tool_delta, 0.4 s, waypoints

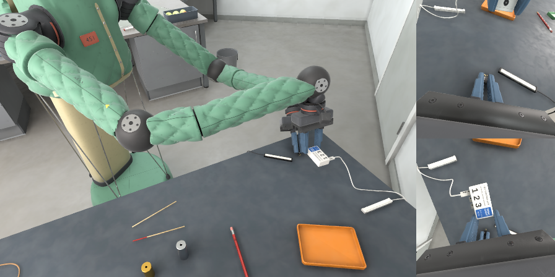R 282 579 602, 8 97 -25, -95 0 -30, 34. L 283 675 693, 0 64 -77, -100 0 -1, 10. Camera 1471, -5 65 76, 100 7 0

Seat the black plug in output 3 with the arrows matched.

R501503502502501491495 L512498492499500500498
